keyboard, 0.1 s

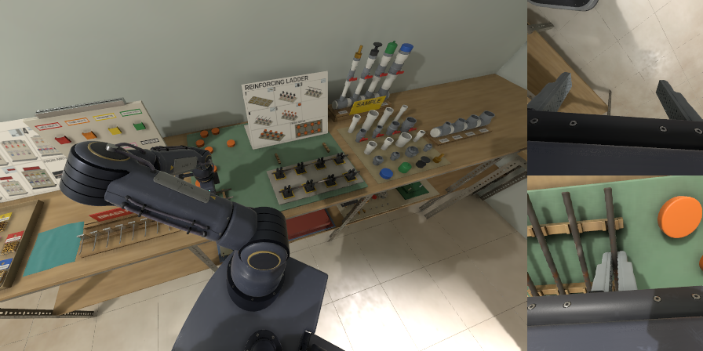R -215 716 420, 0 100 0, -29 0 96, 7. L -462 482 -263, 0 100 0, -41 0 -91, 110. Base. Head -66 54. Camera 745, 0 81 58, 100 0 0

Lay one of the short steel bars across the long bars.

R> d4 r15 w1 x7
